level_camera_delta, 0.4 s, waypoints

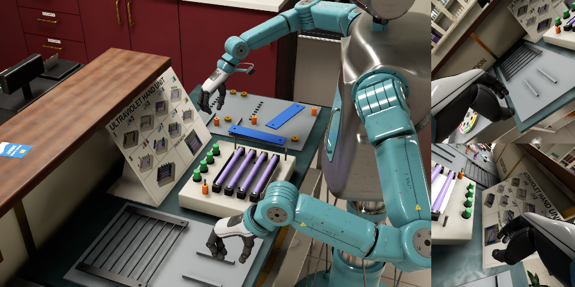R -25 916 1574, 0 100 0, -86 0 -51, 25, tips 15 27 124, 24 67 125, 6 67 125. L 20 868 835, 0 100 0, 94 0 -34, 30, tips 15 -24 124, 23 -69 125, 7 -70 125. Base. Camera 1070, -1 56 83, 100 2 0

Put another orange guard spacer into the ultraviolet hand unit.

R508523610500524500501t500500500i500500500m500500500 L500499500500500501499t500499500i500500500m500500500 B500500500
